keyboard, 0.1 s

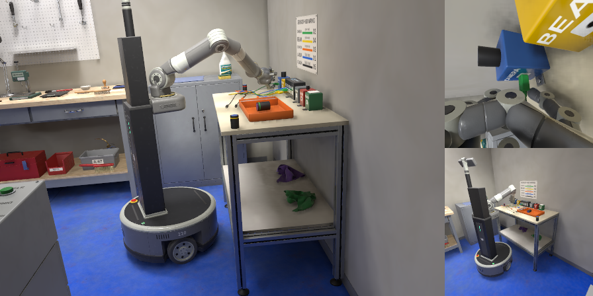R 318 354 2546, 55 42 72, -17 90 -39, 18, tips 0 -16 166, 30 -53 61, 0 26 181, -30 -54 60. Base. Camera 1274, -2 30 95, 100 8 0

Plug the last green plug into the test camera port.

> a3 r3 s6 x15 middle 0 1 1
